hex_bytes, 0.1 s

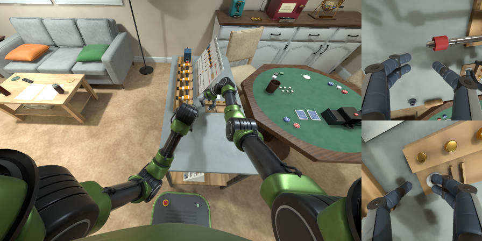R 192 734 641, -6 100 2, 95 7 -31, 36, tips 0 -27 145, 12 26 147, -12 26 146. L 55 627 413, 6 99 11, 23 -12 97, 40, tips 0 29 146, 12 -28 146, -12 -28 147. Base. Camera 1543, 0 82 57, 100 0 0

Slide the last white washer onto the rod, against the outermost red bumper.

7D37CF803800800800B79800800800800800800800800800800800800800800800AFA800800800800800800800800800800800800
